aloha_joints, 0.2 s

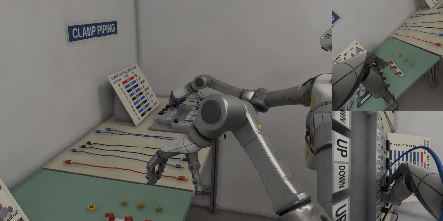R joints 49 44 -10 56 -131 50 115, 867 -446 919, 51 -50 -71, 71 71 1, 12, tips 15 30 134, 16 70 135, 7 47 79, -11 44 71. L joints -12 70 48 135 81 -97 27, 403 528 1052, 0 0 -100, -100 0 0, 104, tips 9 10 133, 25 -112 135, 7 -113 135, -11 -113 131. Torso joints 649. Base. Camera 120 1146 1469, 43 -85 -32, -89 -45 -1
[-0.206, 1.221, 0.836, 2.354, 1.418, -1.686, 0.470, 1.00, 0.009, 0.010, 0.133, 0.025, -0.112, 0.135, 0.007, -0.113, 0.135, -0.011, -0.113, 0.131, 0.861, 0.766, -0.171, 0.971, -2.293, 0.871, 2.009, 0.12, 0.015, 0.030, 0.134, 0.016, 0.070, 0.135, 0.007, 0.047, 0.079, -0.011, 0.044, 0.071, 0.649, 0.000, 0.000, 0.000]

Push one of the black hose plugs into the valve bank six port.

[-0.207, 1.219, 0.838, 2.356, 1.417, -1.686, 0.469, 1.00, 0.009, 0.010, 0.133, 0.025, -0.112, 0.135, 0.007, -0.113, 0.135, -0.011, -0.113, 0.131, 0.843, 0.782, -0.159, 1.094, -2.338, 0.949, 2.097, 0.15, 0.015, 0.030, 0.135, 0.015, 0.077, 0.136, 0.007, 0.047, 0.080, -0.011, 0.044, 0.071, 0.649, 0.000, 0.000, 0.000]
